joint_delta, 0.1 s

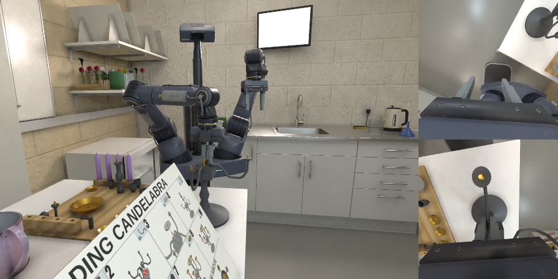R joints 8 51 55 76 -57 88 -105, 533 -74 1081, 4 -2 -100, 43 90 0, 7. L joints -20 -11 8 103 -19 91 27, 304 197 1244, 12 0 -99, 0 -100 0, 60. Torso joints 574. Base. Camera 1343 -249 1330, -96 22 -20, 22 97 -1

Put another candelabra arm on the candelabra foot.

R502503498503498495501493 B500500500
